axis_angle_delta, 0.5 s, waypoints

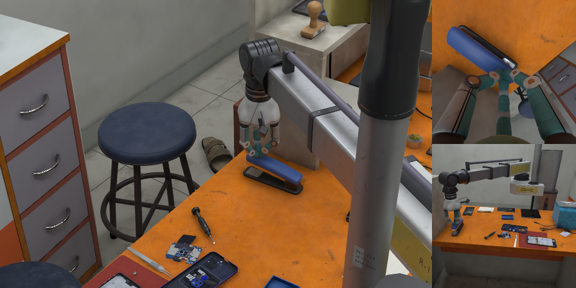R 446 660 75, -1 0 -100, -17 99 1, 0, tips 0 -8 147, 6 3 148, -6 3 148. Camera -663 -79 1052, 64 50 -58, 60 -80 -3

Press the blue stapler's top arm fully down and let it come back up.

position: -0.1 0.0 -1.2; gripper: 4.2; thumb: 0.0 3.0 -2.3; index: -3.7 -2.1 -3.9; middle: 3.7 -2.1 -3.8
